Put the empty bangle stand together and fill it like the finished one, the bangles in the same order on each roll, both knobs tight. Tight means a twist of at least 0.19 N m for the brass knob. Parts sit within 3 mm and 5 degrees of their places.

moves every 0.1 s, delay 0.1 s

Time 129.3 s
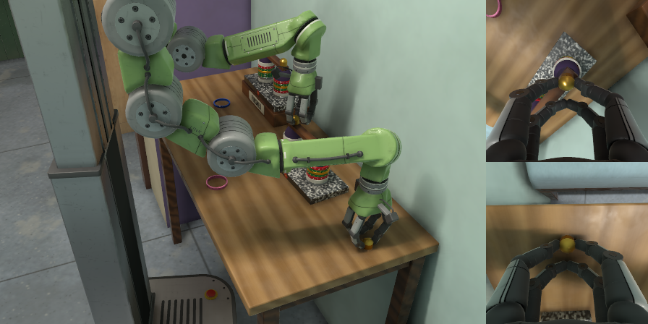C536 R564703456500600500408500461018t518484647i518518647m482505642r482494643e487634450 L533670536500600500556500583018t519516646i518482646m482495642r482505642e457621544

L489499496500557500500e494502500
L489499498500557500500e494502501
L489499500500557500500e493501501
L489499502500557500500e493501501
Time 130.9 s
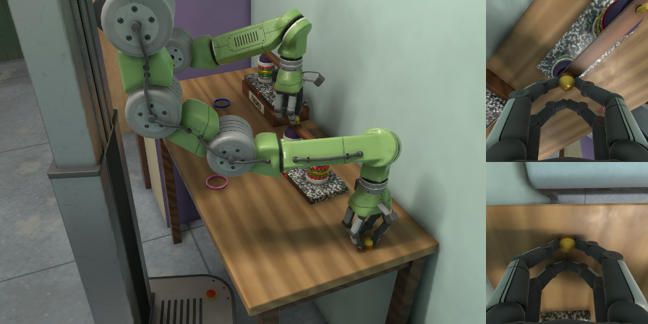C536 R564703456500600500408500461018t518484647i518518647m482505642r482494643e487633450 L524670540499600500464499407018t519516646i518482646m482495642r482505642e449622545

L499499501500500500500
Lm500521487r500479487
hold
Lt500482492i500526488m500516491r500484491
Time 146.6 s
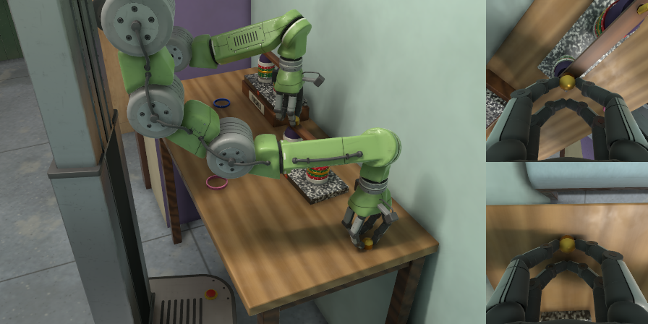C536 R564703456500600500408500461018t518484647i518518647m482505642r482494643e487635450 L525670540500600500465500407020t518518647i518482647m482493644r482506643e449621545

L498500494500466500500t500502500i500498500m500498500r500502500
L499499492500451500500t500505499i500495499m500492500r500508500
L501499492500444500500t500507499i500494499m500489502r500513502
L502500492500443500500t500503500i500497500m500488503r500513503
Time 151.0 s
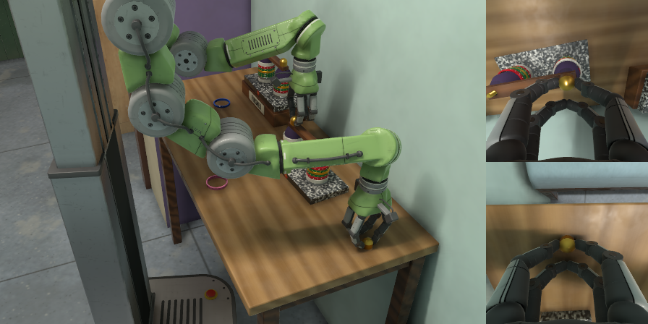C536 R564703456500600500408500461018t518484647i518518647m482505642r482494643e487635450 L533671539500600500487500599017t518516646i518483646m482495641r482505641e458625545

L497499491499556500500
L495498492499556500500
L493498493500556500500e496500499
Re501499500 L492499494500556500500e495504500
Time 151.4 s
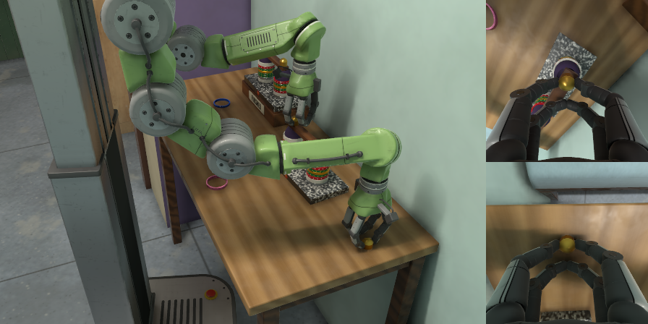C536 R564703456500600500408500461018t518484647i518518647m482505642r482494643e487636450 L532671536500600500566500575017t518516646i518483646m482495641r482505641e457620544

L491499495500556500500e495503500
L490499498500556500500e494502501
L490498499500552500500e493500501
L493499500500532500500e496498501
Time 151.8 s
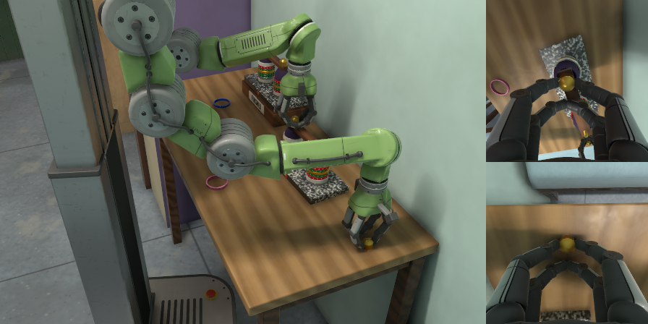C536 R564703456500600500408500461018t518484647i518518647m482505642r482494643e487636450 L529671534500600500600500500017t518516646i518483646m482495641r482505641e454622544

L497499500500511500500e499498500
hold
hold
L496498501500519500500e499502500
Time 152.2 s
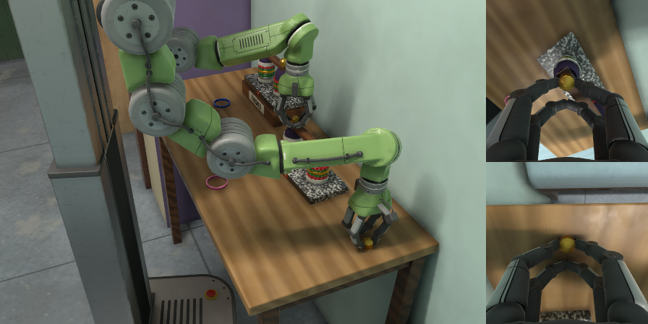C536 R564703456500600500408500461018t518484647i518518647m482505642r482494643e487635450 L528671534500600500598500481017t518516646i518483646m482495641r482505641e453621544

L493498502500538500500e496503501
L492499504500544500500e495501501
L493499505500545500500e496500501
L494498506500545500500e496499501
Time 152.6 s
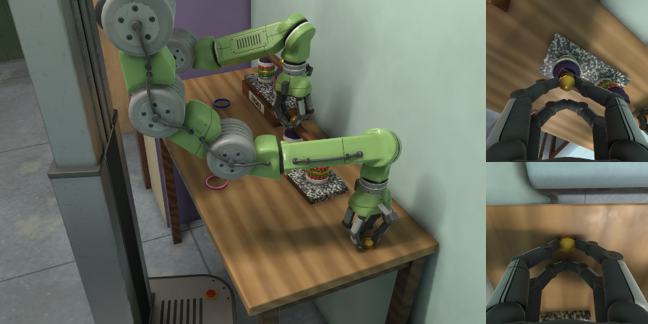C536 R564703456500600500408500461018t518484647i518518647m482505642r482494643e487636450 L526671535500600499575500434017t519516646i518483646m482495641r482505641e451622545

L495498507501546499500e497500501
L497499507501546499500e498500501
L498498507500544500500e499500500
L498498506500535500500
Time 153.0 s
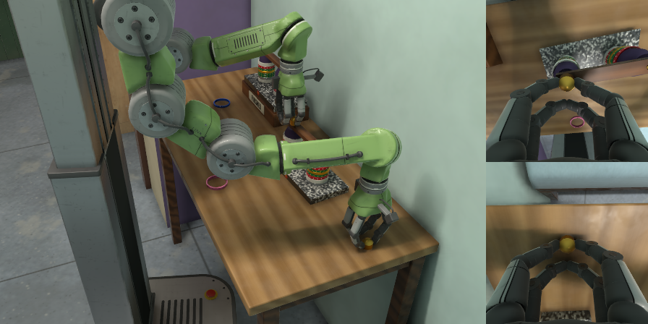C536 R564703456500600500408500461018t518484647i518518647m482505642r482494643e487636450 L525671538500600500516500401017t519516646i518483646m482495641r482505641e449622545

L499498504500524500500
L499498502500513500500
L499499501
hold
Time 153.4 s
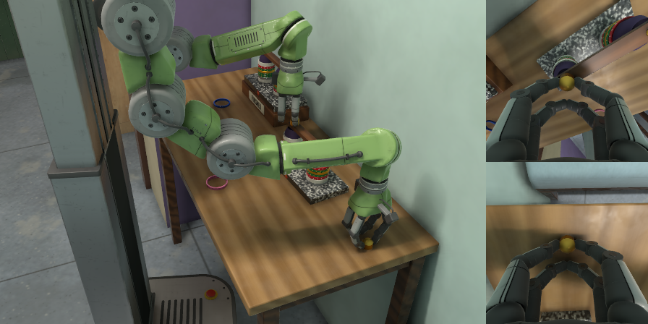C536 R564703456500600500408500461018t518484647i518518647m482505642r482494643e487636450 L524671539499600500485500401017t520516646i518483646m482495641r482505641e449621545

hold
L499499502500508499500
L499499503500514499500e501502500
Re501498500 L499498502500511500500
Lt498467481i501545470e502501500
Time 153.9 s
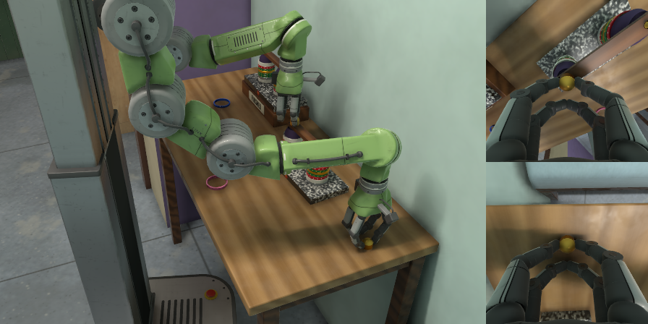C536 R564703456500600500408500461018t518484647i518518647m482505642r482494643e487636450 L525671539500600500476500403017t520516646i518483646m482495641r482505641e449622545

Li501545470
Li502545470
R499497500 Lt499474487i501536480m500524485r500476485
R499485500500499500500 Lt500491497i501514495m500509496r500491496
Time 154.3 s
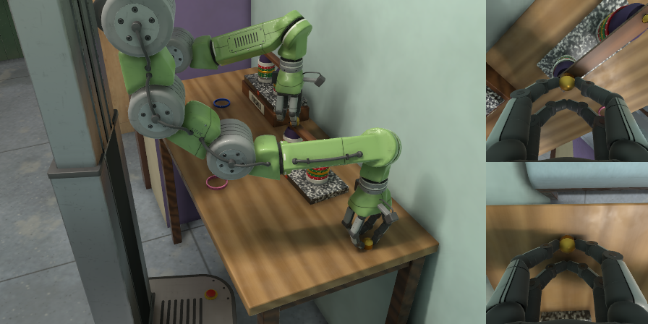C536 R564703456500600500408500461018t518484647i518518647m482505642r482494643e487636450 L525671540499600500473500404017t520516646i518483646m482495641r482505641e449622545

R498471502500496500500 Lt500501500i500500501m500500501r500500501
R495463510500488500500 L499496500t500501500i500499500m500499500r500501500
R490462519500480500500 L499495500500499499500t499501499i500499499m500499499r500501499
R486467529500477500500 L498490500500487500500t500501499i500499499m500499499r500501499
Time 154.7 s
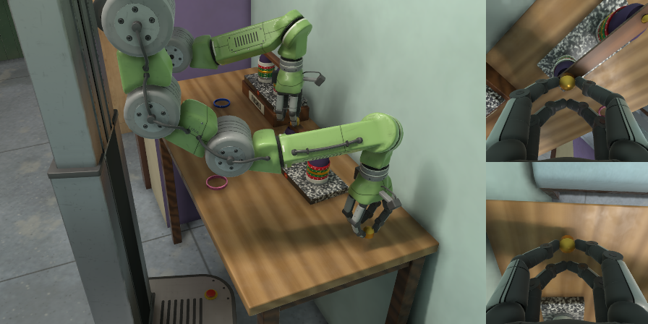C536 R563693457500600500411500454018t518484647i518518647m482505642r482494643e486634450 L525670540499600500472500404022t520519647i518481647m482493643r482507643e449622545

R482475538500476501500 L495485501500475500500t499505500i500495500m500492501r500508501
R481479541500475501500 L491485501500471500500t499511500i500489500m500483503r500517503
R480480541500476500500e491489511 L487488502500470500500t499516501i500484501m500476504r500524504e497500500
R480479541500476500500e495493506 L484493502500469500500t499517500i500482500m500475503r500525503e489503501
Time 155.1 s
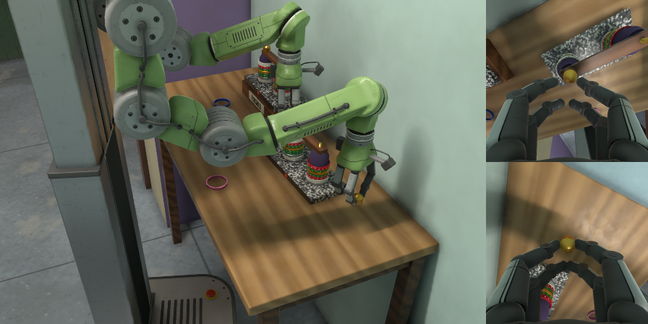C536 R556681472500600500434500425018t518484647i518518647m482505642r482494643e482631454 L523665540500600500502500400032t519524646i518476646m482486643r482514643e448621545

R481479540500476501500 L482498502500469500500i500488500m500481502r500519502
R480480541500476501500 L481501502500470501500
R480480541501476500500 L482501502500470500500m500495500
R481481540501476500500 L483506502500470500500
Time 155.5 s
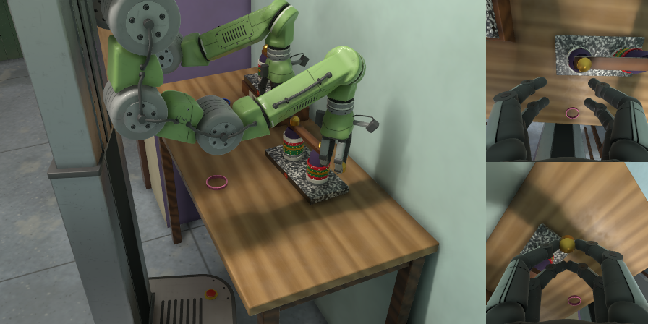C536 R547672490500600499465500406018t518484647i518518647m482505642r482494643e479627459 L516663541500600500548500412064t518541646i518460646m482461647r482539646e442623546

R482482539500477501500 L484510501500470501500
R485491531500481501500e499487510 L486512502500469501500
R490501520501487500500 L487513502500469500500
R494503509501493500500 L488513501500471500500
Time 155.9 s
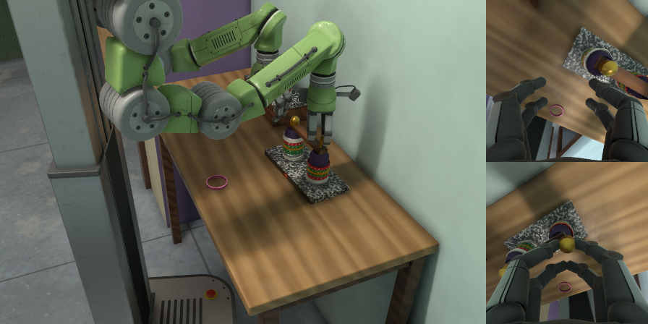C536 R540665507500600499498499400018t518484647i518518647m482505642r482494643e478621465 L509667542500600500582500443065t518541646i518460646m482459647r482540647e436628546

L490512500500474500500
L493507499500484501500
hold
L499500499501499500500
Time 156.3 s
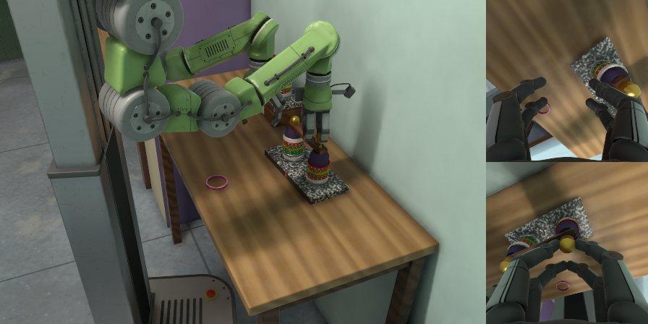C536 R538666509500600500505500400018t518484647i518518647m482505642r482494643e477621465 L505672542500600499597500476065t518541646i518460646m482459647r482540647e432633546

hold
L499499500
R499500500
hold
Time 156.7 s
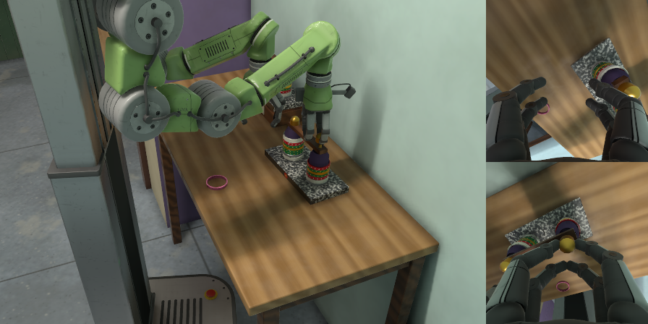C536 R538666509500600500505500400018t518484647i518518647m482505642r482494643e477621465 L505672542500600500597500477065t518541646i518460646m482459647r482540647e432633546

R500501499
R500502499
R500504500
R499504500
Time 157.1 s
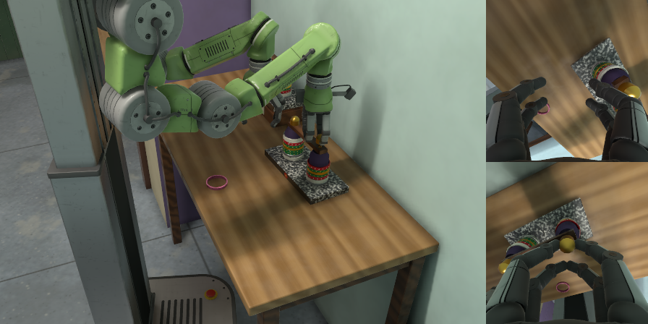C536 R539668509500600500505500400018t518484647i518518647m482505642r482494643e478622465 L505672542500600500597500477065t518541646i518460646m482459647r482540647e432633546

R499504499
R499504499
R499503499
hold
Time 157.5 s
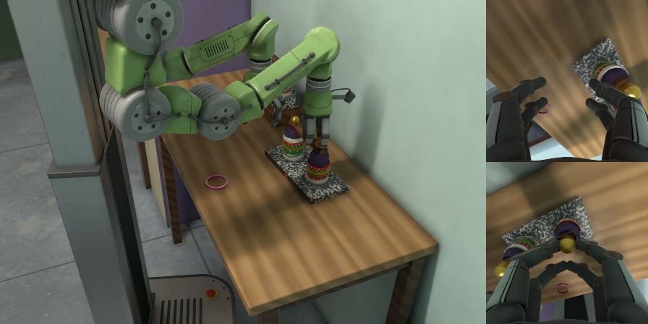C536 R539670509500600500505500400018t518484647i518518647m482505642r482494643e477623465 L505672542500600500597500477065t518541646i518460646m482459647r482540647e432633546

hold
R500501503500523500500
R501501507500546500500
R503501507500554500500
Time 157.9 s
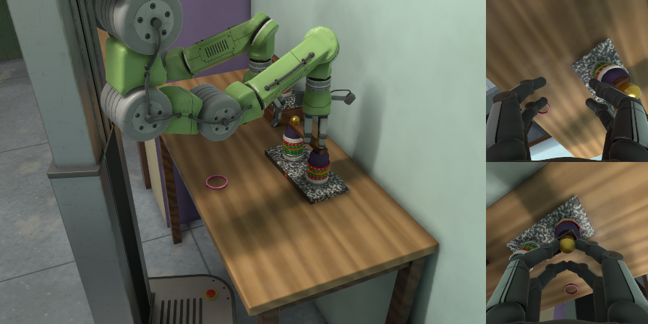C536 R539670510500600500481500402018t518484647i518518647m482505642r482494643e478624466 L505672542500600500597500477065t518541646i518460646m482459647r482540647e432633546

R504501506500556500500
R506501505500556500500
R507501504500555500500
R507501502501555500500
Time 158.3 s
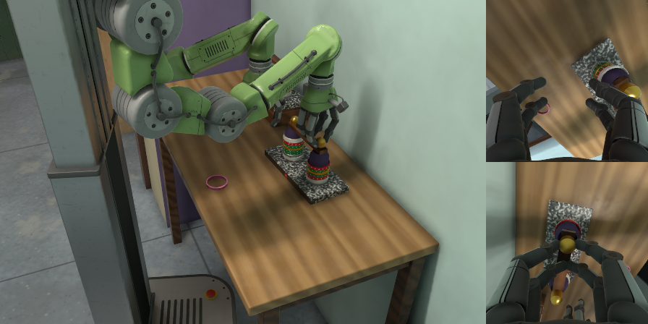C536 R541670513500600500415500448018t518484646i518518647m482505642r482494643e481627468 L505672542500600500597500477065t518541646i518460646m482459647r482540647e432633546

R507501501501555500500
R507501499500555500500
R507501497500555500500
R507501496500556500500
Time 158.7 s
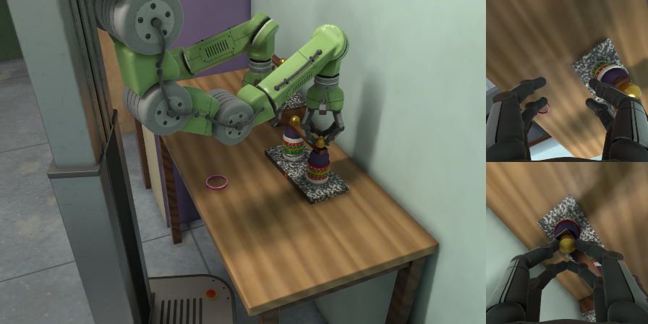C536 R544670513500600500404500528018t518484646i518518647m482505642r482494643e484629470 L505672542500600500597500477065t518541646i518460646m482459647r482540647e432633546

R506501494500556500500
R504501493500555500500
R503501492500555499500e501502496
R501501492500555499500e498499495 Le500500500
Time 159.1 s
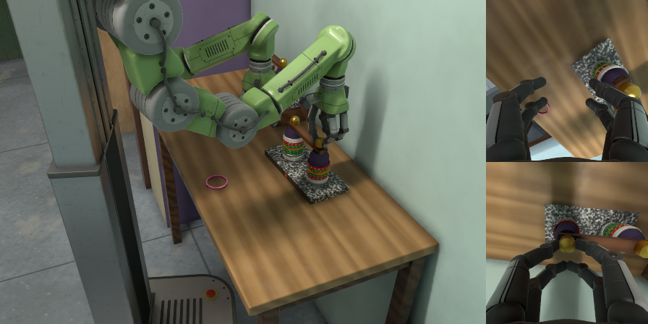C536 R547670511500600500456500590018t518484646i518518647m482505642r482494643e487632471 L505672542500600500597500477065t518541646i518460646m482459647r482540647e432633546

R499501491500555500500
R498501491501555500500
R496501492500555500500
R494501493500555500500i500475489
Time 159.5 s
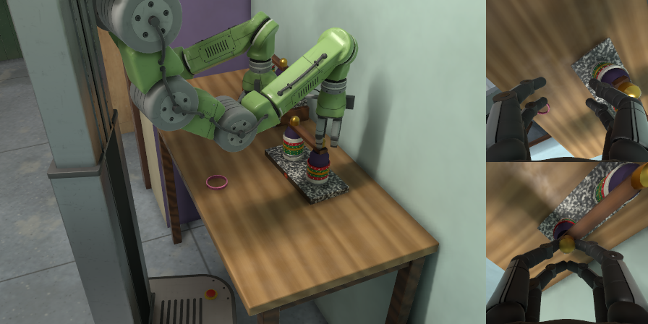C536 R547670507500600500537500593018t518484647i518518647m482505642r482494643e486633469 L505672542500600500597500477065t518541646i518460646m482459647r482540647e432633546

R493501494500556500500
R492501495500556500500
R491501497500555500500
R491501499499555500500
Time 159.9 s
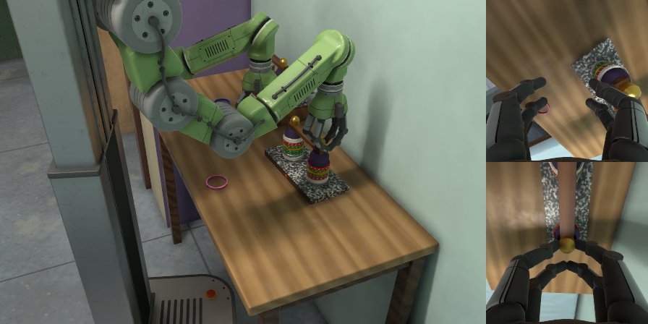C536 R544670505500600501593500535018t518484647i518518647m482505642r482494643e484635467 L505672542500600500597500477065t518541646i518460646m482459647r482540647e432633546

R491501500500552500500
R494501500500533500500
hold
hold
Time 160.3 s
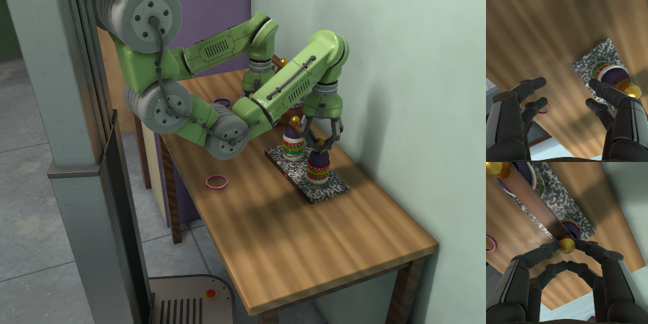C536 R542670505500600500597500477018t518484647i518518647m482505642r482494643e482636466 L505672542500600500597500477065t518541646i518460646m482459647r482540647e432633546

hold
R499499500
hold
hold
hold
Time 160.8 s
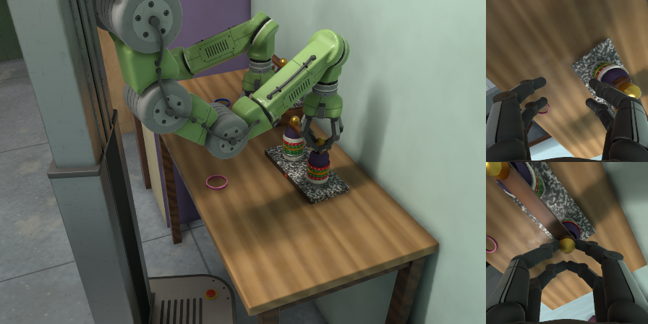C536 R542670505500600500597500477018t518484647i518518647m482505642r482494643e482635466 L505672542500600500597500477065t518541646i518460646m482459647r482540647e432633546

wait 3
Rm500489494r500511494
Rm500490494r500510494
hold
hold
Ri500475490m500491495
Rt500515494i500480492m500493496r500507496
Rt500506498i500492498m500499499r500501499
R500501499500498500500t500499500i500500499m500503500r500496500
R501501499500492500500t500499500i500501500m500504500r500496500
R502500499500484500500t500498500i500502500m500504500r500496500
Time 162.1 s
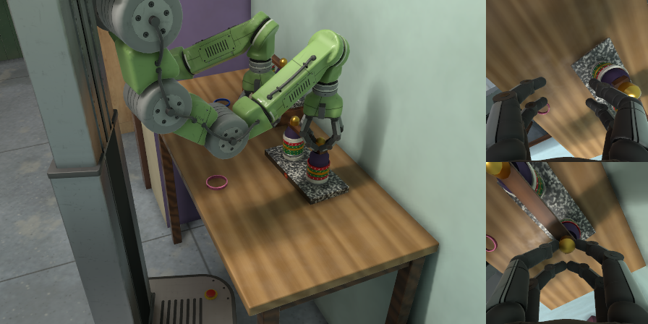C536 R542670505500600500598500480021t518482647i518519647m482507642r482491642e482635466 L505672542500600500597500477065t518541646i518460646m482459647r482540647e432633546

R505500499500468500500t500498500i500502500m500504501r500497501
R507499500500452500500t500496499i500505499m500507501r500493501
R507498502500446500500t500494500i500505500m500511503r500490503
R506499503500445500500t500495499i500503500m500512503r500490503
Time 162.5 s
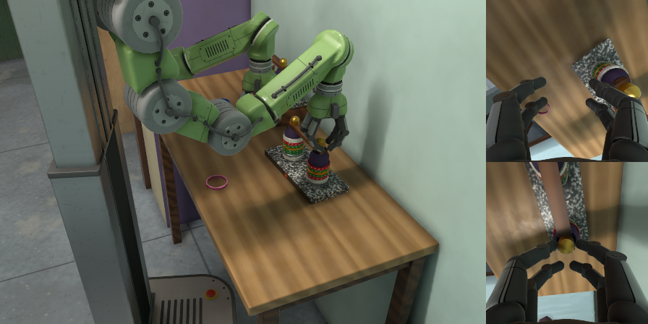C536 R545670505499600500594500535028t518478647i518522646m482513643r482486643e483633466 L505672542500600500597500477065t518541646i518460646m482459647r482540647e432633546

R505500505500444500500t500498500m500509503r500492503
R504499506500443499500t500501500
R503499507500444499500m500503501
R501500508500445500500
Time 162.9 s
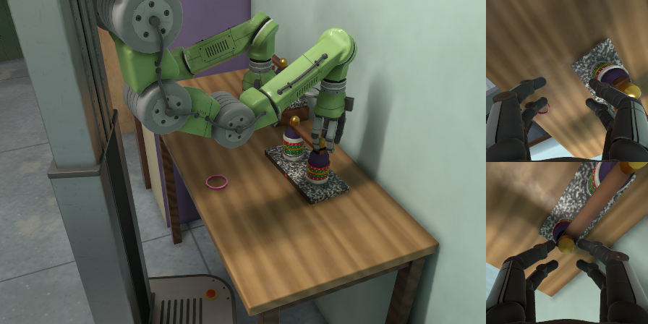C536 R547670508500600500535500594033t518475646i518524647m482523646r482477646e485630468 L505672542500600500597500477065t518541646i518460646m482459647r482540647e432633546

R499499508500444500500m500501500
R498499507500444500500
R496499507500444500500
R494499507500444500500
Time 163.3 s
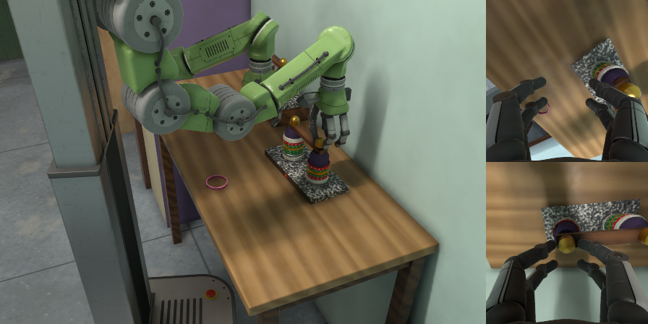C536 R547670511500600499453501588032t518476647i518524647m482524646r482476646e485626469 L505672542500600500597500477065t518541646i518460646m482459647r482540647e432633546

R492499505500444500500
R491499503500444500500
R491500502500445500500
R491500500500445500500
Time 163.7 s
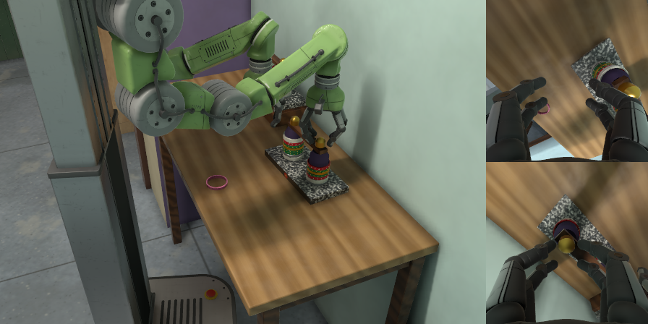C536 R544670514500600499402500522032t518476647i518524647m482524646r482476646e483623470 L505672542500600500597500477065t518541646i518460646m482459647r482540647e432633546

R491499498500444500500
R491499497500443500500
R492499495500444500500
R492500493500445500500
